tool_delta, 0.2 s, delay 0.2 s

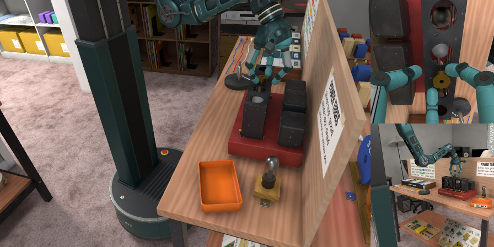R 212 360 671, 0 100 0, -65 0 76, 41, tips 0 -27 152, 27 16 153, -24 14 152. Camera 558, -4 61 79, 100 6 0

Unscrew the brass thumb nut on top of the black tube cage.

R506514501500500500498t500499500i496498499m500501500
